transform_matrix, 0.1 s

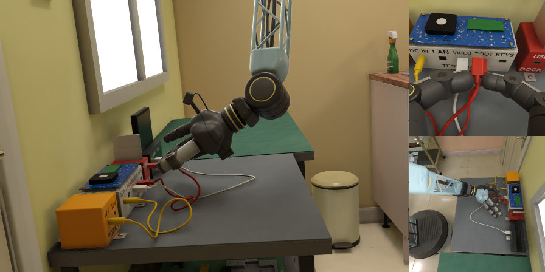R 895 -152 883, 83 -29 -48, -33 -94 1, 8, tips 0 -16 159, 30 126 155, 0 15 160, -30 124 158. Camera 1006 782 1126, -22 -96 -20, -97 24 -10
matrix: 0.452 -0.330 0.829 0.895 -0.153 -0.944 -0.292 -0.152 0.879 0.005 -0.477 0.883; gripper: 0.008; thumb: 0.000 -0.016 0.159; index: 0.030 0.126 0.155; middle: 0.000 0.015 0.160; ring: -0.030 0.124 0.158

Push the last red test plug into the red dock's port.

matrix: 0.451 -0.335 0.827 0.878 -0.159 -0.942 -0.295 -0.195 0.878 0.001 -0.479 0.875; gripper: 0.000; thumb: 0.000 -0.002 0.149; index: 0.030 0.126 0.156; middle: 0.000 -0.007 0.146
